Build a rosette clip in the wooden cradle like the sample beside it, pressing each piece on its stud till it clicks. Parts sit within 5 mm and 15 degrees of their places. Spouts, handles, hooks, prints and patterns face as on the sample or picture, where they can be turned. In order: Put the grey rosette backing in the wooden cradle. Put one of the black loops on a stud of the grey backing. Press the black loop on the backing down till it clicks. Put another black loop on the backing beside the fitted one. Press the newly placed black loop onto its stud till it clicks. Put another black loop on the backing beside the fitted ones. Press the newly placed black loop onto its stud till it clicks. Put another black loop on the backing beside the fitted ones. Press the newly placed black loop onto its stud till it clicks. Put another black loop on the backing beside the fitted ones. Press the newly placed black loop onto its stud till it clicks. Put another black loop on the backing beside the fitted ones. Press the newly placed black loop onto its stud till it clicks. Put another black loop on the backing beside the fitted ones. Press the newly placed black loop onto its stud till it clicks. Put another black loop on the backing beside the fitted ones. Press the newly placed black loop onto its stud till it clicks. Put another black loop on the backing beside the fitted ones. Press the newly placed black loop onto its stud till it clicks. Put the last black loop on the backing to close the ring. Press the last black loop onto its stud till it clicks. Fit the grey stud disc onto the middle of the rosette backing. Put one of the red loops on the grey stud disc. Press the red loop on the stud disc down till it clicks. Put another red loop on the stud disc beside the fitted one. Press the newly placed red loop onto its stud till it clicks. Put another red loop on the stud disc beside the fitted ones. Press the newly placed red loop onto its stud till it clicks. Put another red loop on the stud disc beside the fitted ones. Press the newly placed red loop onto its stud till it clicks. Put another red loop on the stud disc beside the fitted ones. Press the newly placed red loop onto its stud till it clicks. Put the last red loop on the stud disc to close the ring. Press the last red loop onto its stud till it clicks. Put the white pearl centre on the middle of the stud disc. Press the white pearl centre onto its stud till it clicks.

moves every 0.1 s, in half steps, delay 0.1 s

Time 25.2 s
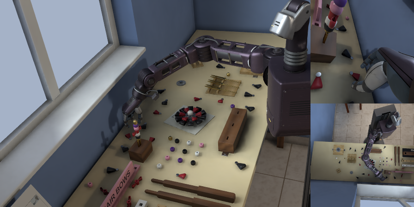C534 R449738566501600500410500456023t512515605i512564605m505536563r492534556l482533550e530681601

R459536443501488502500
R476538464500490500500
R492526484
R499510496
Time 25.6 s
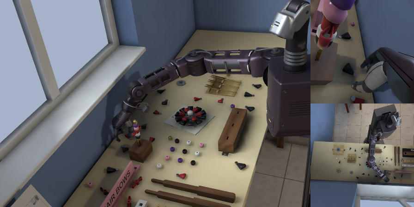C534 R440745554501600500415501448023t512515605i512564605m505536563r492534556l482533550e521688587

hold
hold
hold
R499510481499502503500t500505500i500496500e497500493
R497522465498502505500e494508485
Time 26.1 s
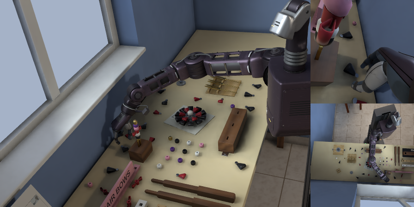C534 R440746554501600500415500447023t512515605i512564605m505536563r492534556l482533550e521689585

R498530467t500505500i500496500e496514482
R500528483499500503500t500505500i500496500
R501520497t500504500i500496500
R502512499t500505500i500496500
